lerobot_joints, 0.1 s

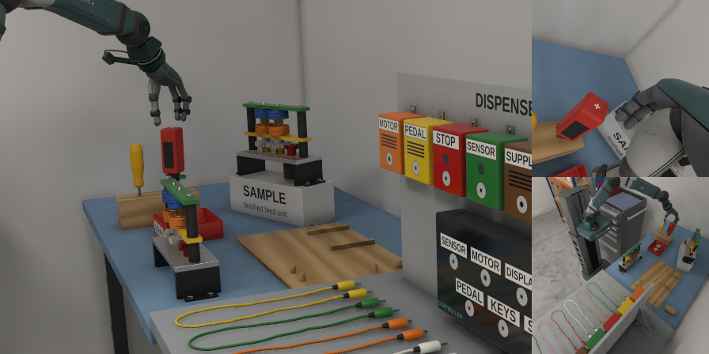R joints -34 31 80 32 1, 604 380 1079, -1 0 -100, 84 55 0, 62, tips 15 8 124, 21 85 125, 4 85 125. Torso joints 625. Base. Camera 59 -1483 1320, 38 90 -20, 92 -40 -6
{"j1.pos": -33.6, "j2.pos": 30.9, "j3.pos": 80.3, "j4.pos": 32.0, "j5.pos": 0.6, "grip.pos": 64, "thumb_x.pos": 15.0, "thumb_y.pos": 8.5, "thumb_z.pos": 124.2, "index_x.pos": 20.8, "index_y.pos": 85.3, "index_z.pos": 125.2, "middle_x.pos": 4.0, "middle_y.pos": 85.2, "middle_z.pos": 125.1, "t1.pos": 625.0, "forward.pos": 0.0, "left.pos": 0.0, "turn_left.pos": 0.0}

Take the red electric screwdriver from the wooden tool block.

{"j1.pos": -36.2, "j2.pos": 37.2, "j3.pos": 69.9, "j4.pos": 35.6, "j5.pos": 0.1, "grip.pos": 65, "thumb_x.pos": 15.0, "thumb_y.pos": 8.3, "thumb_z.pos": 124.2, "index_x.pos": 20.8, "index_y.pos": 85.5, "index_z.pos": 125.2, "middle_x.pos": 4.0, "middle_y.pos": 84.5, "middle_z.pos": 125.2, "t1.pos": 625.0, "forward.pos": 0.0, "left.pos": 0.0, "turn_left.pos": 0.0}
